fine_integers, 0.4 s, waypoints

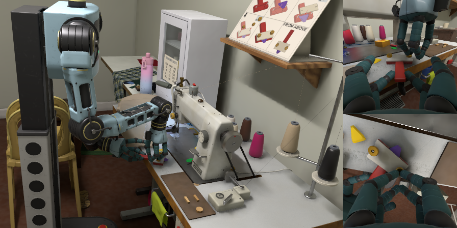R 348 -103 35, -4 -1 -100, 44 -90 -1, 1, tips 19 -9 129, 19 8 129, -19 4 130, -19 -5 130. L 302 -43 25, 95 -29 -8, -30 -96 0, 112, tips 19 70 129, 19 -59 132, -19 -17 131, -19 18 131. Base. Camera 178 -1288 738, 17 90 -39, 99 -15 8
34828,-10290,3455,30578,7065,-615,86,1864,-886,12897,1857,820,12866,-1857,443,12979,-1857,-512,12974,30174,-4330,2487,21466,-3249,19810,11170,1860,7043,12913,1857,-5896,13185,-1857,-1737,13060,-1857,1773,13095,0,0,0

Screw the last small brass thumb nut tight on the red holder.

34549,-9431,2744,31407,-994,-868,0,1849,1223,11781,1857,-2263,10866,-1857,-2752,10582,-1857,2680,10580,30183,-4334,2476,21496,-3269,19782,11149,1859,6992,12920,1857,-5800,13189,-1857,-428,12583,-1857,424,12586,-8,-6,-1
